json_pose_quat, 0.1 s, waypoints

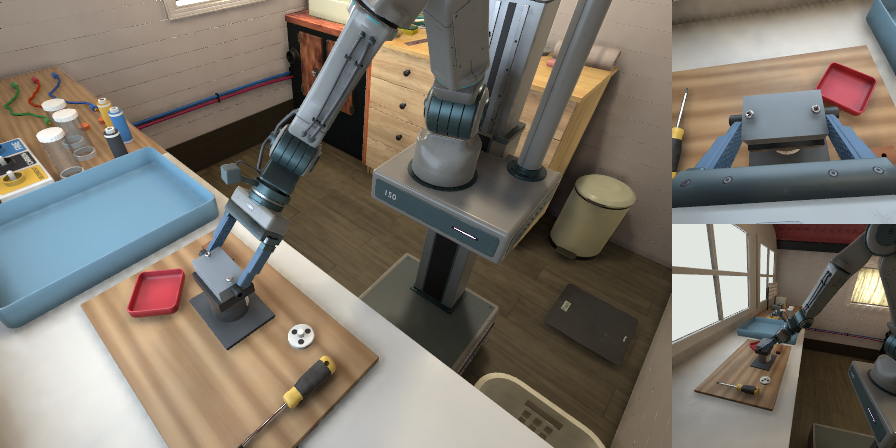R 597 -104 130, 71 -6 -70, -9 -100 0, 93. Camera 793 328 616, -54 -50 -67, -68 74 0
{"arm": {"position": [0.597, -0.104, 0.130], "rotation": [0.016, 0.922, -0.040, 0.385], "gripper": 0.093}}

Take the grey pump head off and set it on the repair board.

{"arm": {"rotation": [0.015, 0.921, -0.038, 0.388], "gripper": 0.083}}
